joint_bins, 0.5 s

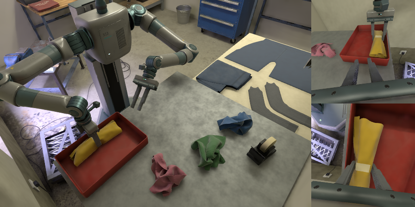R joints 113 74 -122 115 -88 78 -52, 495 -460 38, 1 1 -100, 100 3 1, 54. L joints 65 16 -72 116 -130 57 24, 534 -205 112, 25 -80 -55, -95 -30 0, 30. Torso joints 658. Base. Camera 1131 -593 887, -51 45 -73, 70 71 -5

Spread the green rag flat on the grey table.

143 128 142 126 144 153 125 108 128 128 128 128 128 128 128 60 128 128 128 128
